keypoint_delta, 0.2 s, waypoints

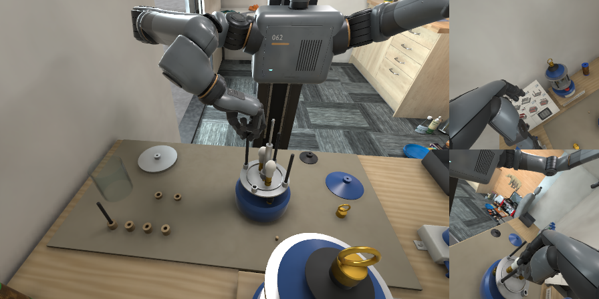R 49 329 432, 14 99 -1, 99 -14 6, 0, tips 16 39 123, 24 51 124, 6 55 125, -13 42 58. L 323 62 316, 0 100 1, 8 -1 100, 96, tips 17 13 122, 29 -106 123, 6 -107 125, -18 -107 121. Base. Camera 562, -1 66 75, 100 2 0

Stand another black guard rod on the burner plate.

R501503500t499503499i500500500m500496498r500500500
